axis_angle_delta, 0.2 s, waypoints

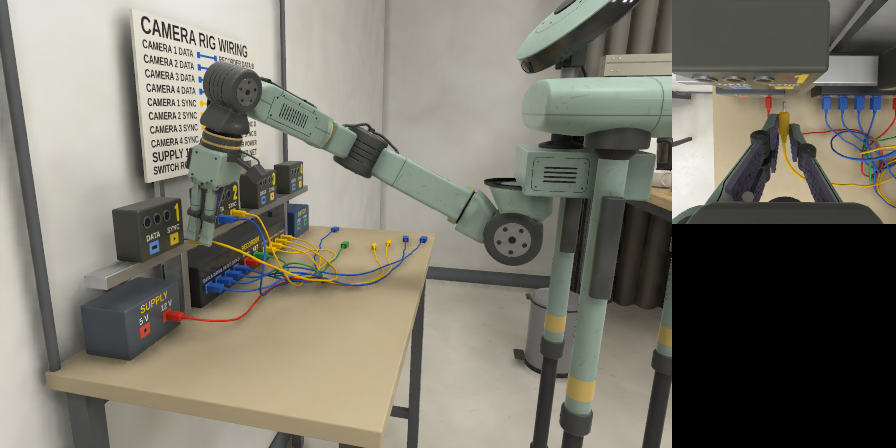R 756 298 180, 27 0 -96, 0 -100 0, 13. Base. Camera 336 999 381, 25 -94 -23, -97 -26 0

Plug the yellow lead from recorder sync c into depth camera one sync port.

position: 1.6 0.0 0.0; gripper: 0.0
base: -0.1 0.0 0.0
